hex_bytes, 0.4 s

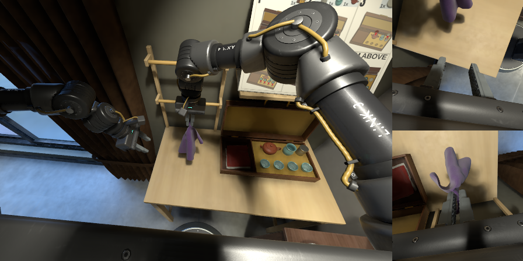R -27 470 417, -6 100 -3, -100 -6 6, 8. L -210 516 334, 38 92 13, -1 14 -99, 42. Base. Head 5 52. Camera 758, 0 78 62, 100 0 0

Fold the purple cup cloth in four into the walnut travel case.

8907F07F48378154F4EF580C7FE87E7C096C7D79D4800800800800800
